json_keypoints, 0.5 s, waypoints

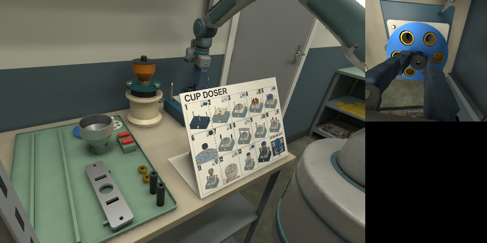R 731 -22 145, 7 -1 -100, 97 -24 7, 34. Base. Camera -3 557 483, 70 -50 -50, -54 -84 8
{"arm": {"points": [722.4, -20.8, 264.3, 705.0, -15.4, 142.6, 757.8, -28.5, 146.6]}, "base": [0.0, 0.0, 0.000]}

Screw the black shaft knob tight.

{"arm": {"points": [717.6, -25.7, 263.8, 717.2, -24.8, 143.4, 724.5, -43.4, 144.8]}, "base": [-0.1, -0.9, 0.000]}
